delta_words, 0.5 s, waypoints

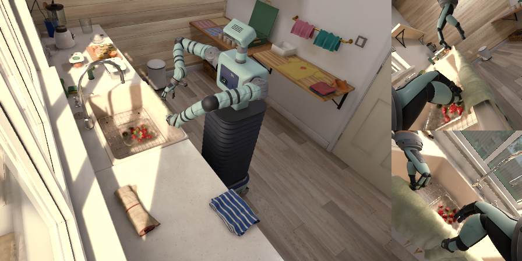R -131 1070 1507, -1 100 0, -86 0 -50, 50, tips 13 8 104, 18 70 105, 4 71 105. L -109 1158 1343, -1 95 33, 62 26 -74, 0, tips 12 -38 105, 19 -44 106, 4 -35 104. Base. Camera 2063, 4 67 74, 100 -6 0

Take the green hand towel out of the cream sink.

R right 0 open 1t500500500i500500500m500500500 L left 5 up 28 near 5 tipnear 1 ccw 2 tipleft 1 open 1t504473486i496522489m500506496 B500500500
